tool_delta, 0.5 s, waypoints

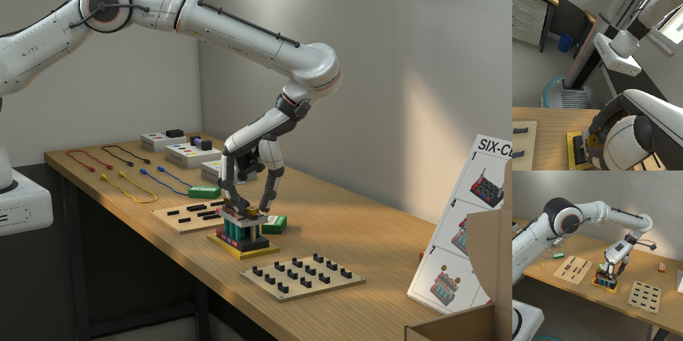R -22 465 1622, 2 100 1, -98 1 18, 22, tips 20 45 176, 34 90 178, 8 86 177, -15 61 79, -31 59 72. Camera 567, -1 24 97, 100 3 0

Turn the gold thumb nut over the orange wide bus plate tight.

R499503500499501387503t501499500i500501500m500503500r501495505l499500505
